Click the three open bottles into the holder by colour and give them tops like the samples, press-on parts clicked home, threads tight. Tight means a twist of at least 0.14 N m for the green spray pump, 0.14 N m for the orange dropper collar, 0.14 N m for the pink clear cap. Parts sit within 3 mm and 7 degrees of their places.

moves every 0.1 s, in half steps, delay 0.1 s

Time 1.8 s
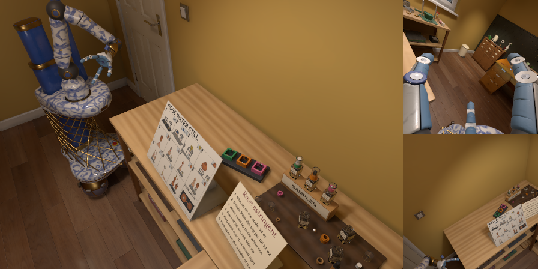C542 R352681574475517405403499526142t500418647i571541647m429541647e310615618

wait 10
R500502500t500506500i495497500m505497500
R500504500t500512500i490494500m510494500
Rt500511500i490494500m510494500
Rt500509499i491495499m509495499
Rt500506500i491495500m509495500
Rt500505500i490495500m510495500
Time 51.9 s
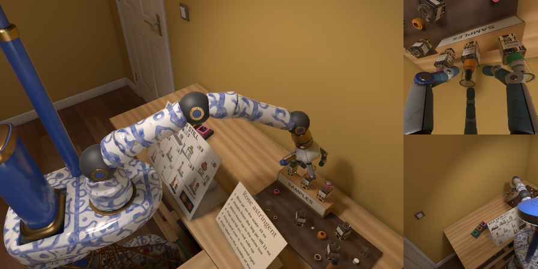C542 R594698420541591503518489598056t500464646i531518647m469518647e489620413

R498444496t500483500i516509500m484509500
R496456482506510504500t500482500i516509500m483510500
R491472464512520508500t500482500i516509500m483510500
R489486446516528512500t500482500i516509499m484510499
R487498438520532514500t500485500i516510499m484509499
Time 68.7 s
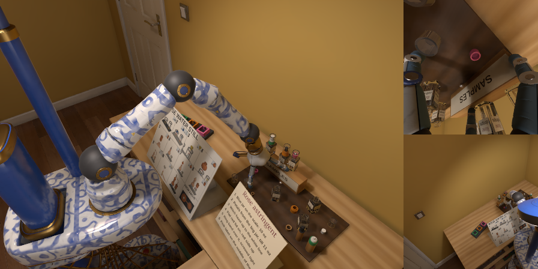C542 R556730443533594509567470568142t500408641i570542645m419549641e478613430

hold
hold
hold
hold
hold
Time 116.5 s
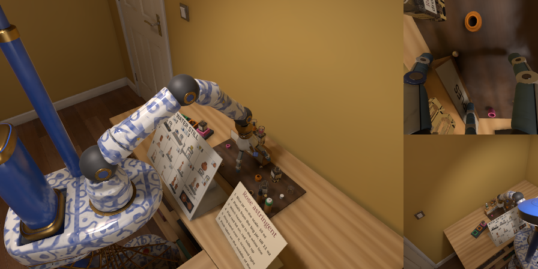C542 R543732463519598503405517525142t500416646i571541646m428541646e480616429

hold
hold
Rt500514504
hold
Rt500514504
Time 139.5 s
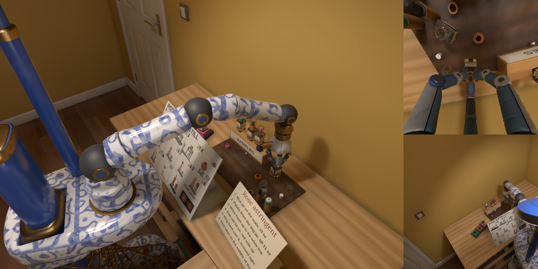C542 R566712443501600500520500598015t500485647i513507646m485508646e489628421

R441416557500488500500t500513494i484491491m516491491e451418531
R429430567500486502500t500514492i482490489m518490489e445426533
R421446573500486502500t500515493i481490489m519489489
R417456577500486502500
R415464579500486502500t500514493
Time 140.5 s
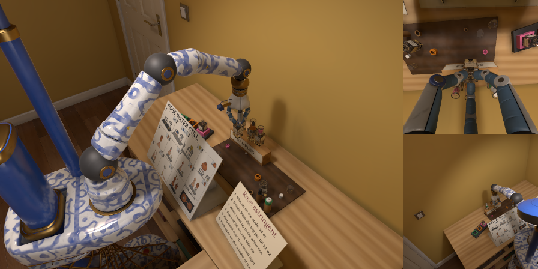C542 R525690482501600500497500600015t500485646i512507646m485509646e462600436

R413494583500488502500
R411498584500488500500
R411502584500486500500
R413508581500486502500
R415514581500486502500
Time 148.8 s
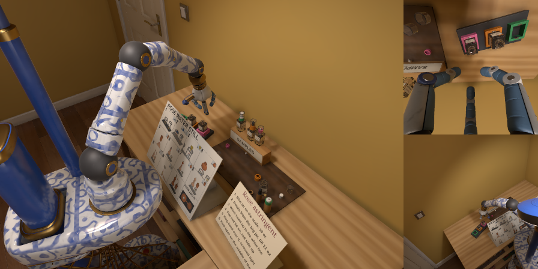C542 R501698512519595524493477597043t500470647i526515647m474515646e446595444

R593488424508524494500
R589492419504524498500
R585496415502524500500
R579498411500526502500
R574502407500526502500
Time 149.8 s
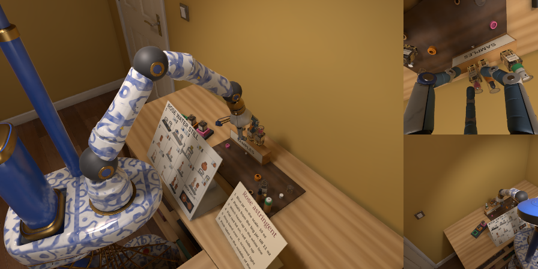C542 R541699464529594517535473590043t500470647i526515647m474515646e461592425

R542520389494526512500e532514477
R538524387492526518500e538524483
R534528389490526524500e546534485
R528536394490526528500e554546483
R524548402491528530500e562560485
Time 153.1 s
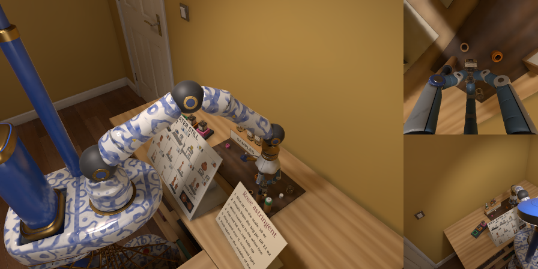C542 R552722423500600500568500573015t500485646i512507646m485509646e484614418

R494472506498494500500
R484446518500490500500
R465432545500482500500
R447432569500476500500i487491492m514491492
R435442585500474500500t500513494i485490491m516490491
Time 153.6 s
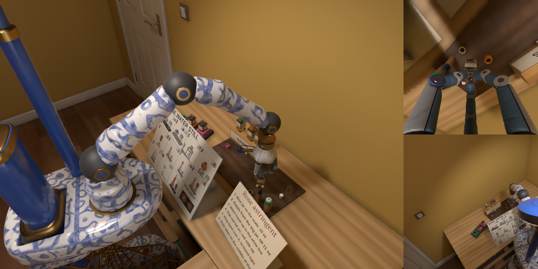C542 R546710432500600500559500581015t500485647i512507646m485509646e477605420

R432448591500474500500t500514492i483489489m517489489
R430456593500476502500t500515492i482489489m518489489
R428460593500476502500
R426464595500478502500e447474533
R426466595500478500500
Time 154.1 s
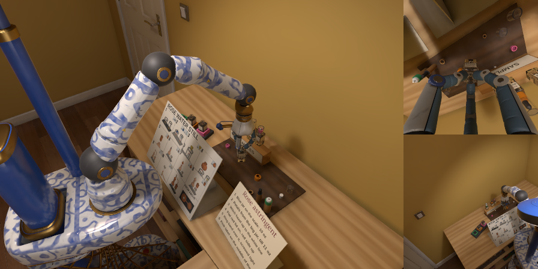C542 R527698456500600500540500592014t500485646i512507646m485509646e462594428

R426470595500478502500
R426472595500478502500
R428474597500480500500
R426476599500478500500
R426480597500478502500
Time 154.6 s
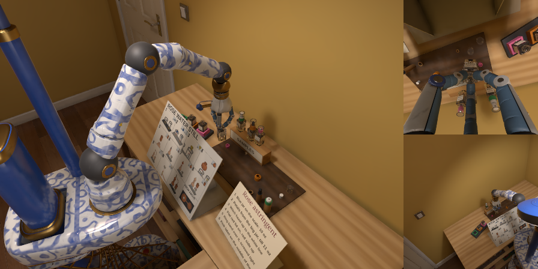C542 R508691481501600499521500598014t500485646i512507646m485509646e451592435

R426484597500478502500
R426486597502478500500
R422490599502478500500
R424496597500478500500
R424500599500476500500m518488488
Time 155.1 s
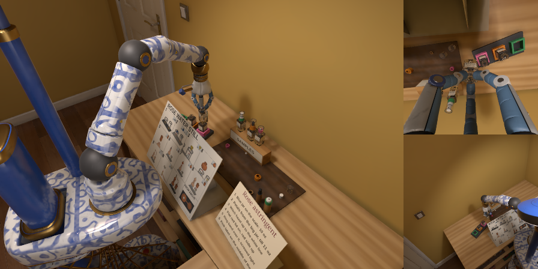C542 R488688507500600499501501600014t500485646i512507646m485509646e445595445

R426506599502476500500e475538552
R426514597502476500500e475546556
R428528595502476502500e479556558
R431544589502474502500e485566558
R445566573502476500500
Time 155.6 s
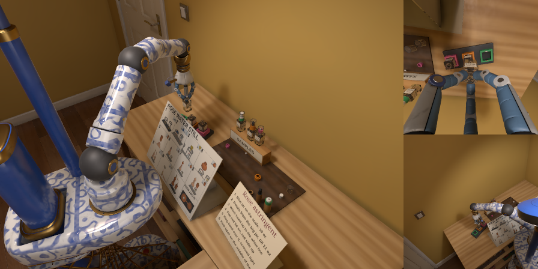C542 R469694532500600499479501598014t500485646i512507646m485509646e439609460

R459582555502478500500
R475578534502484500500
R490562516502492500500
R498536504
hold
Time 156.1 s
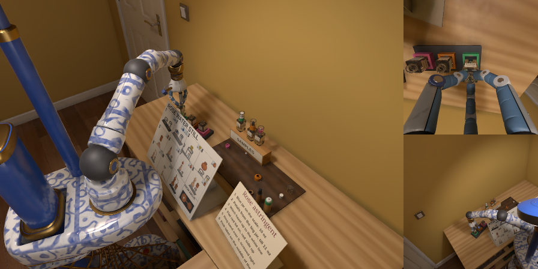C542 R462711540500600500468500595014t500485646i512507646m485509646e438622467

hold
hold
hold
Ri483490490
R500498498
hold
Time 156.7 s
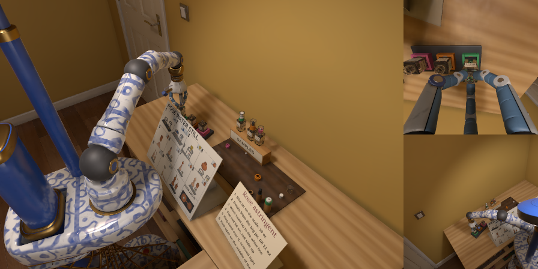C542 R462711540500600500468500595014t500485646i512507646m485509646e438621467

hold
hold
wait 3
R498510498500494500500
R496520498500490500500
R496524498m517487488
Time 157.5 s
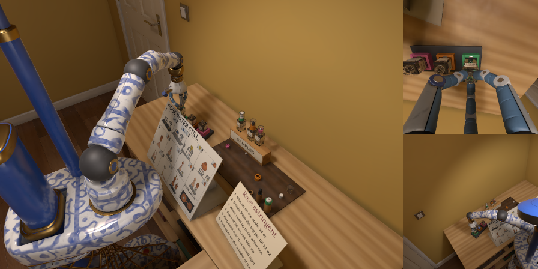C542 R462713540500600500464500593014t500485646i512507646m485509646e438622467

R498522498
R500522498
R500520500
hold
R500502500
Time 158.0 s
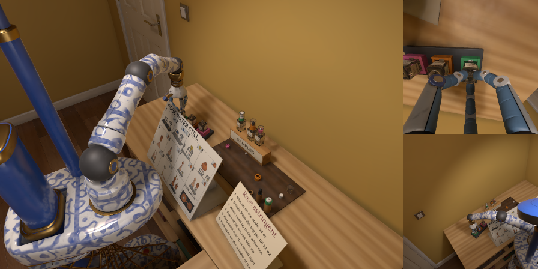C542 R462719540500600500464500593014t500485646i511507646m485508646e439624468

hold
hold
R500510500
R500520500
R500526500
R500534498
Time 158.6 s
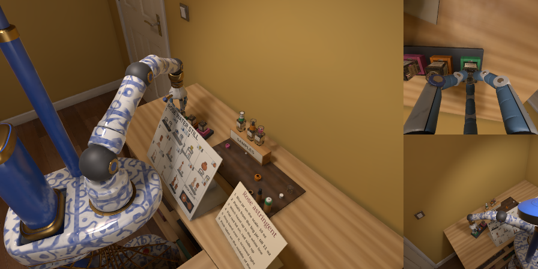C542 R462720540500600501464499593014t500485646i511507646m484508646e439625468

R500534498i482489489m519490490
hold
hold
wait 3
R500516500t500511495i486491492m515492493
R502502500t500509496i488493493m513493494
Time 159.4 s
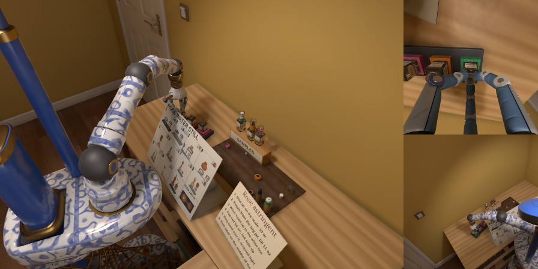C542 R462720540500600501464500593014t500485645i511507645m484508646e439625468

R502498498t500508497i490494495m511494495
R500496498t500507497i491494495m509495496
R500496498t500507498i492494496
R500494498t500506498i493494496m508495496
R500492498
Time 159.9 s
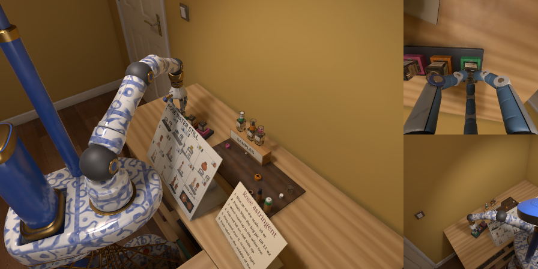C542 R462719540500600500464500593016t500485646i512508646m484509646e439624468

R500492500i493495496
R500492500t500505497m507496496
Rm507496497
hold
Rt500505498
hold
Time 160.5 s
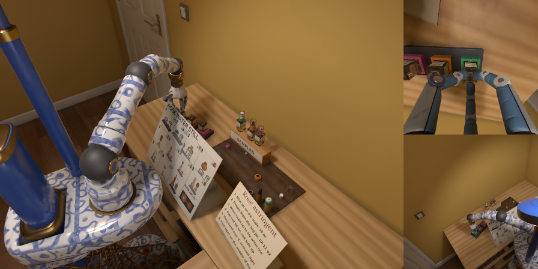C542 R462719540500600500464500593016t500484646i512507646m483509647e439624468

hold
hold
Ri494497497
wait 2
Rt500502499i497499499m503498499
Rt500499500i500499500m499500500
Ri501500500
Rt500498500i501501500m499501500
Rt500498500i502501500m498501500
Rt500497500i502502500m497502500
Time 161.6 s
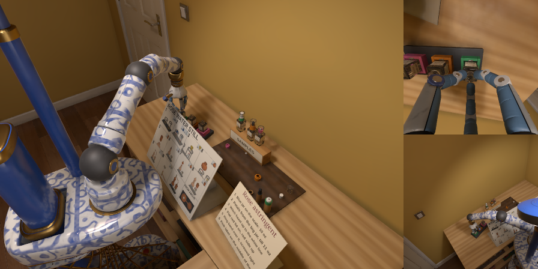C542 R462718540500600500464500593020t500482646i513508647m482510647e439624468

Rt500492500i509505500m493504500
Rt500487500i513508500m489506500
Rt500488500i513507500
Rm495503500
hold
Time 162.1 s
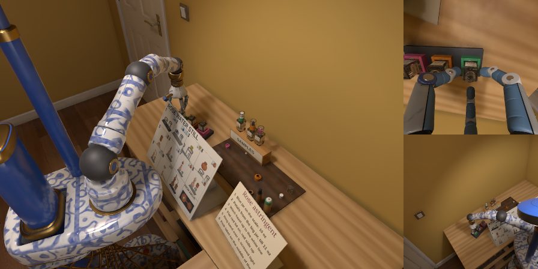C542 R462718540500600500464500593047t500468647i527515647m472516647e439624468

hold
R506486494
R514464488504496498500
R536452471508494496500
R565458447512492494500
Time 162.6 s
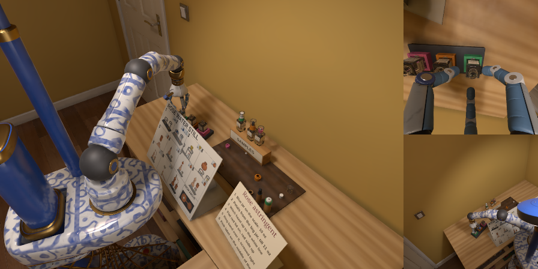C542 R465713537501600503461498592049t500468647i528516647m472517647e440617464

R587470431512492492500
R593480424510492492500
R593484422508494492500
R591488418506494492500
R589490414502494492500
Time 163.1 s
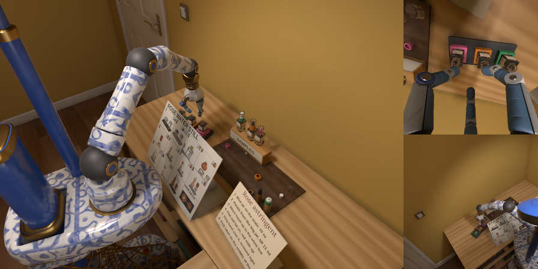C542 R489707518508599513455492589049t500468647i528516647m472517647e449602449

R587492413500494492500
R585494413498494494500e529480458
R583494411498494496500e529484460
R580496409496494496500e531488457
R576496405496494496500
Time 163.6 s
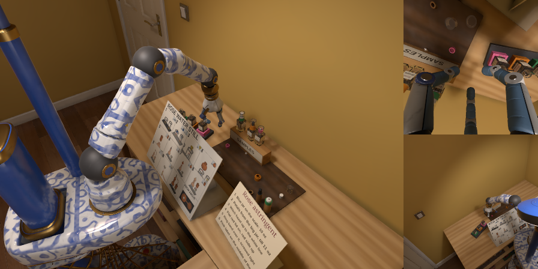C542 R511705495512599512450495586049t500468647i528516647m472517647e458597438

R572496401496494496500
R568498399496494496500
R566498399494494496500
R562498397494494498500
R558500393496494498500
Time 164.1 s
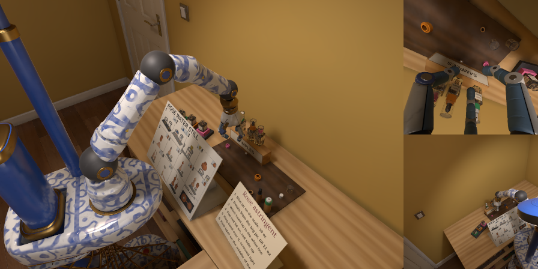C542 R529705469514599509445500583049t500468647i528516647m472517647e466595424

R554502389496494498500
R550502389494494498500
R548504389494494500500
R546506387494494502500
R542506385494494504500e523510456
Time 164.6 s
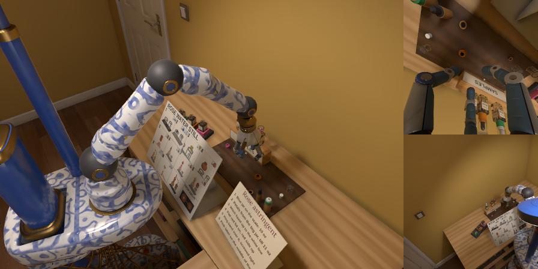C542 R542706440514599506440503580049t500468647i528516647m472517647e472596410

R538506383492494506500
R536508383492494508500
R534514385492492510500
R530518389494492512500
R522526410496492512500
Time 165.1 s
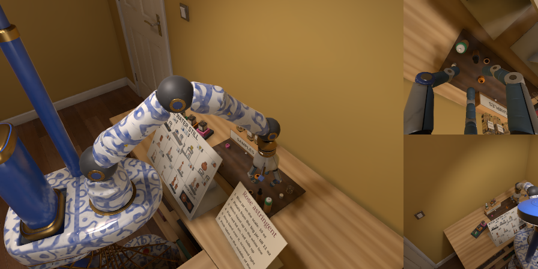C542 R551709410505600501435502576049t500468647i528516647m472517647e480602398

R515536440496494510500
R508534472498496506500
R504518492
hold
hold
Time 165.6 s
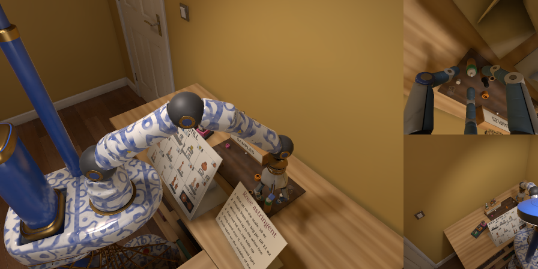C542 R553715401500600500432500573049t500468647i528516647m472517647e485608394

hold
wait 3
R498520504t500505500i495498500m505497500
R498538508498502500500
R500542508t500505500i495498500m505497500
R500534504t500505500i495497500m505497500
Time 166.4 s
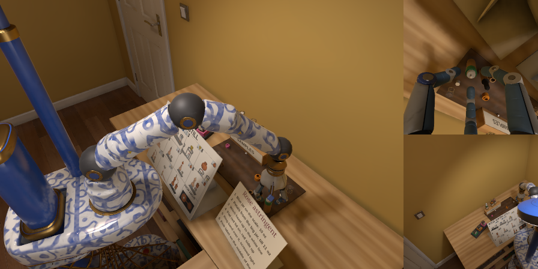C542 R553720402500600499433500574041t500472647i525515647m475514647e487611395

R500524500t500505500i496497500m505497500
R500518498t500505500i496497500m505497500
R500508500t500505500i495497500m505497500
R500502500t500505500i495497500m505497500
Rt500505500i495497500m505497500
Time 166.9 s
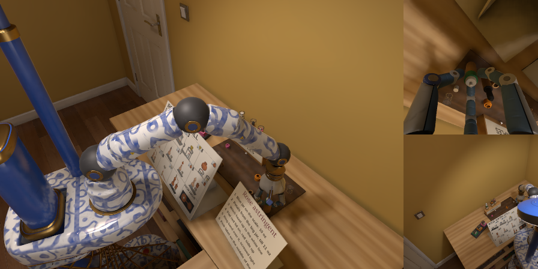C542 R553725403500600499433501574026t500479647i519511647m482511647e488613395

Rt500503500i498499500m501499499
Rt500504498i494497497m507496496
Rt500507496i489494494m512493493
Rt500509495i488493493m514492493
Rt500507497i491495495m511494495
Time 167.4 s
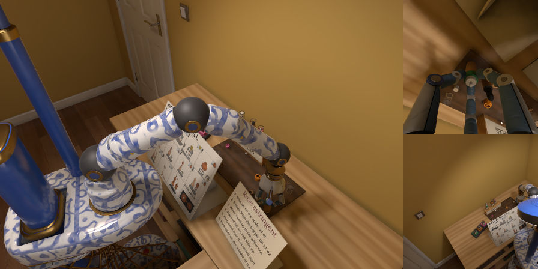C542 R553725403500600499433501574022t500481646i516509646m483509647e488613395

hold
hold
R500470500
R498438500500498500500
R492408506500492496500
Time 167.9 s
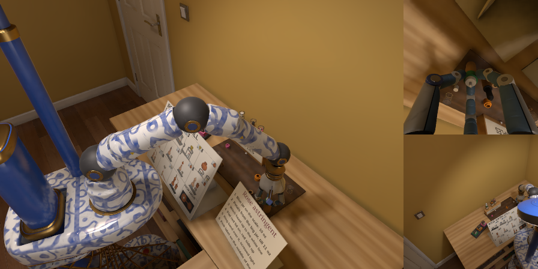C542 R553721403500600499433501574021t500481646i516509646m484509646e486610395

R486396518502486490500
R471400542504476482500t500508496i490494495m512494494
R453416565504466476500t500509496i488493494m513493494
R441438583504462474500t500508496i490494495m512494494
R436454591504464476500t500509496i488493494m513493494
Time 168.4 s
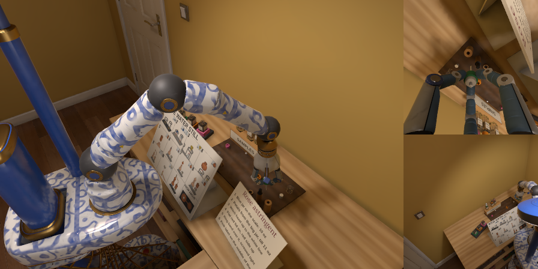C542 R546697413515599503420511559021t500482646i516509646m484509646e468589396

R434468595504466480500t500510496i487492494m514492493
R432474599506468482500
R434480601504468486500t500507497i491495496m510495495e446472527
R434484601502468490500
R434488601500468496500
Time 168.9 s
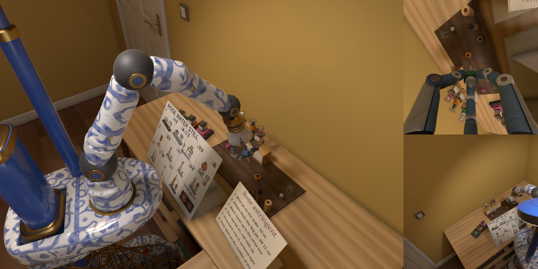C542 R529690439530595513409524533021t500481646i516509646m484509646e452580402

R434490599498470498500
R434494601498470500500
R434496603498470500500
R434498603498470500500
R434500601498470498500
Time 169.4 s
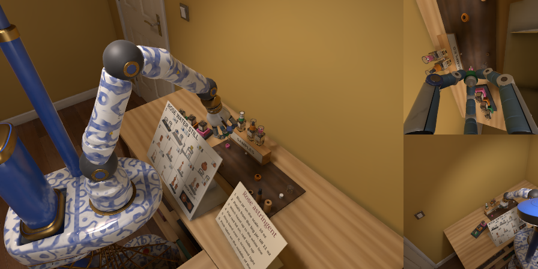C542 R512688465527594519404527507021t500482646i516509646m484509646e447579410

R434502601500470498500
R434502601500470498500
R434504601498470498500
R434506603498468498500
R434508601496468500500e503522554
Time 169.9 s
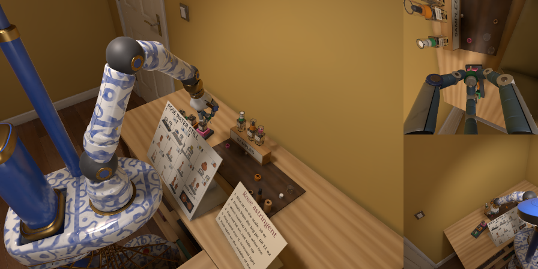C542 R494689492523594524406528480021t500482646i516509646m484509646e447582420

R434510601494468502500i490494495m510494495
R434510603492468504500
R436512603488468506500
R436516603482466508500
R436520603478466510500
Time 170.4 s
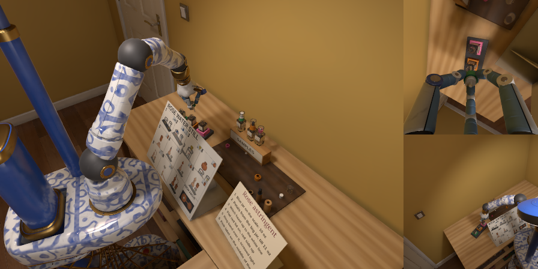C542 R476691518513597521415522451021t500481646i516509646m484509646e451593438

R440524599476462510500
R447530587474462510500
R463538561478468508500
R479542534486478506500t500509496i489494494m512494494
R494528512t500508497i490494495m511495496
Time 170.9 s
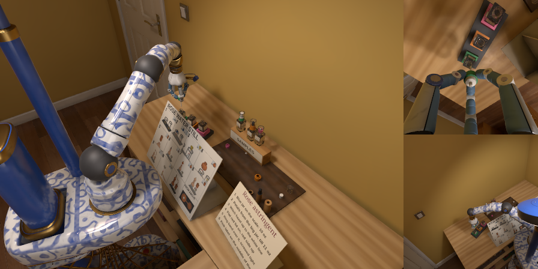C542 R463700539501600501434501425021t500481646i516509646m484509646e450619461

R500510504500498500500t500507497i491495496m510495496
hold
R500498500
hold
hold
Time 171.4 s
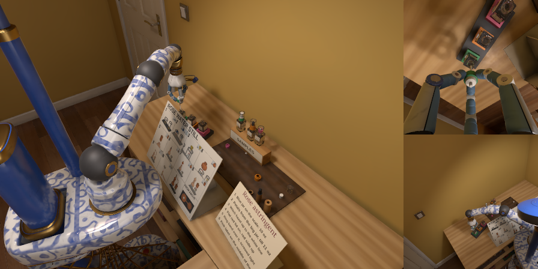C542 R462703540500600500436500423021t500481646i516509646m484509647e450620461

hold
hold
R500518500
R502536500
R502546502
R500546500
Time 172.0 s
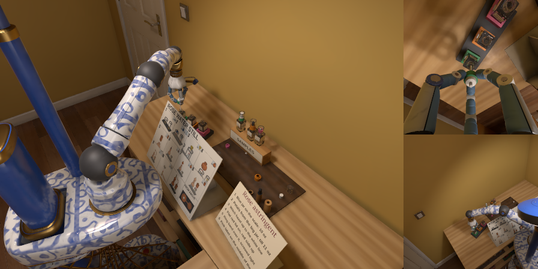C542 R462707540500600500436500424021t500481646i516509646m484509647e451623462

R498544500
R500538500
R502530500
R500522500
R500512500
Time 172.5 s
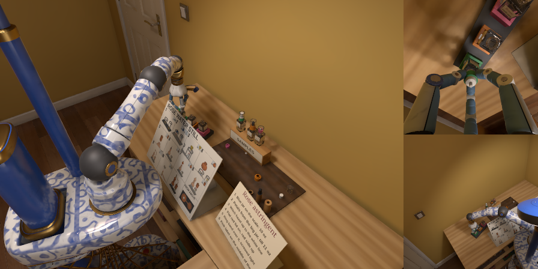C542 R462717540500600500436500423021t500481646i516509646m484509647e451627464

hold
Ri490494495m511494495
Rt500509496i489493494m512493494
Rt500510496i487492493m514492493
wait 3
R500502500500544500500t500509496i488493494m513493494
R500504500500588500500t500508496i489494495
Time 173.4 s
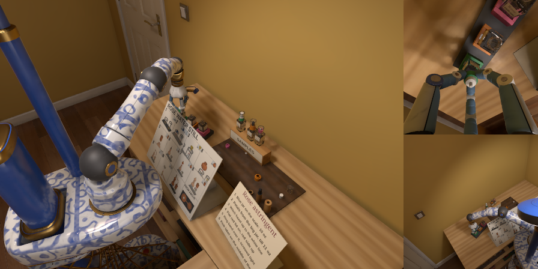C542 R462718540500600500428500431021t500482646i516509646m484510647e451627464

R500504500500608500500m512493494
R500504500500612500500i490495495m511493495
R500504500500612500500t500507497
R500504500500612500500m510494495
R500504500500614502500
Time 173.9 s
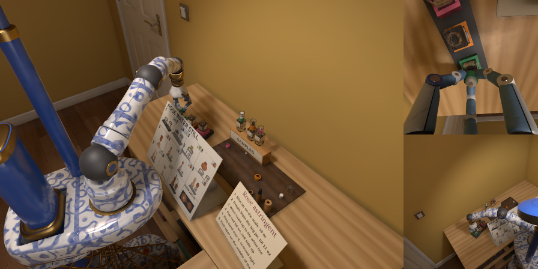C542 R462718540500600500402500522021t500482646i517509646m484510647e447626466

R500504500500614502500
R500504500500612500500
R500504500500604500500
R500504500500568500500i489496496m509493496
R500504500500528500500
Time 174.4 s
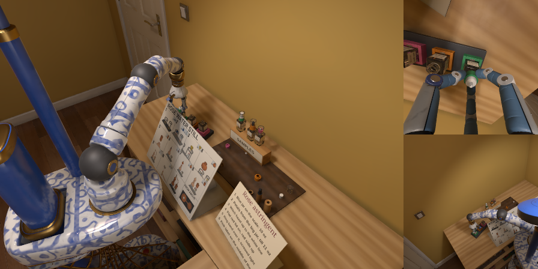C542 R462719540499600500455500589021t500482646i517509646m484510646e443626467

hold
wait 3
Ri489496496
hold
hold
R500504500500548500500
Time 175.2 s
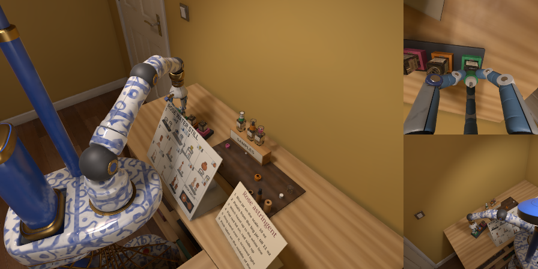C542 R462719540500600500457500590021t500482646i517509646m484509647e443625467

R500504498500596500500
R500506500500620500500e474498506
R500506500500622500500
R500506500500622500500
R500506500500622502500
